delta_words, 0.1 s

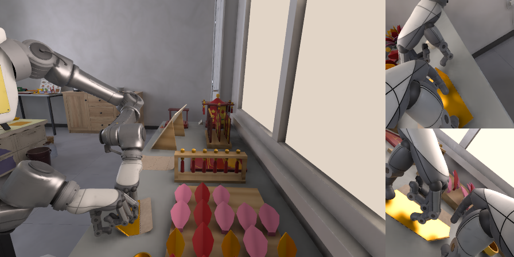R -180 389 428, 28 96 8, 92 -29 26, 26, tips 15 21 122, 17 80 123, 7 47 80, -11 44 72. L -200 407 524, 0 100 -1, -12 1 99, 27, tips 15 -21 122, 17 -81 123, 7 -47 80, -11 -43 72. Base. Camera 412, 1 27 96, 100 -2 0

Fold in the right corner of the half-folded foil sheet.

R left 1 down 2 near 2 tipleft 1 close 1t500500500i500500501m500500499r500501499 L down 4 away 1 tipaway 0 open 1t500500500i499497501m500500500r500500500 B500500500
